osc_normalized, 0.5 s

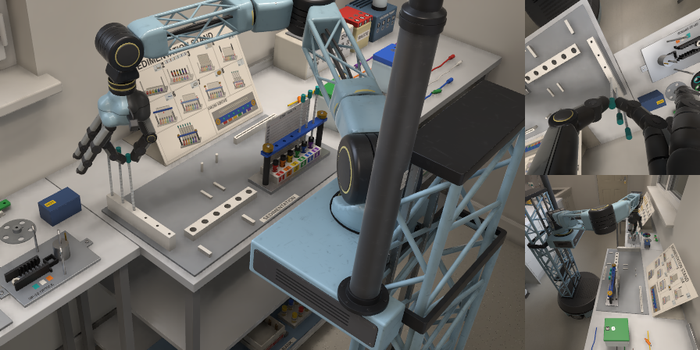R 627 149 1002, -1 0 -100, 50 87 0, 7, tips 0 -17 175, 30 110 169, 0 13 178, -30 110 169. Camera -419 969 1952, 49 -63 -60, -76 -65 6

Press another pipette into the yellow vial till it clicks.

[0.001, 0.001, 0.105, 0.000, 0.000, 0.000, 1.00, 0.000, 0.000, 0.000, 0.000, -0.052, 0.029, 0.000, 0.000, 0.000, 0.000, -0.047, 0.027]
